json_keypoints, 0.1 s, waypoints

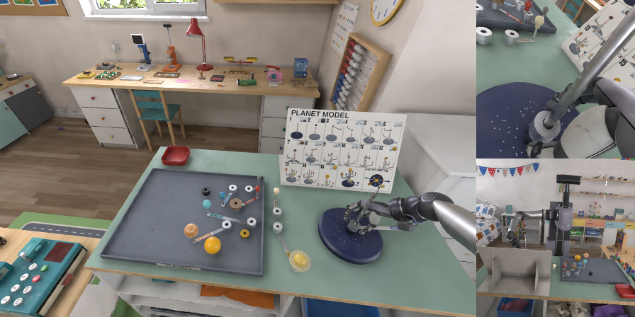R 437 -419 861, -12 35 -93, 94 33 0, 40, tips 13 12 105, 20 66 106, 6 65 105, -9 34 51. Base. Head -8 41. Camera 134 -15 1439, 75 -10 -65, -14 -99 0
{"arm": {"points": [452.2, -462.0, 972.4, 408.7, -429.4, 861.2, 465.7, -409.4, 861.2], "thumb": [13.2, 12.5, 104.6], "index": [20.2, 65.7, 105.7], "middle": [5.6, 65.3, 105.4], "ring": [-8.7, 34.0, 51.2]}, "base": [0.0, 0.0, 0.000], "head": [-0.139, 0.714]}

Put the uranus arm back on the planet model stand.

{"arm": {"points": [451.7, -461.6, 987.7, 408.3, -429.0, 876.5, 465.1, -409.5, 876.3], "thumb": [12.9, 12.1, 104.6], "index": [20.1, 65.8, 105.6], "middle": [5.5, 66.4, 105.4], "ring": [-8.7, 33.8, 54.4]}, "base": [0.5, -0.2, 0.000]}
